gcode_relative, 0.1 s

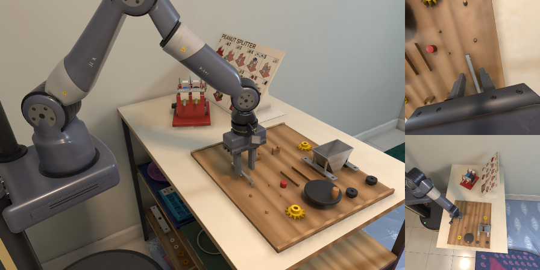R 433 -329 899, 2 -4 -100, -97 22 -3, 34. Base. Camera -96 -794 1423, 54 67 -51, 76 -65 -3

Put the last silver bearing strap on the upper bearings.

G91 G1 X0.5 Y2.7 Z-2.3 A0.6 B0.3 C0.0 S34.4
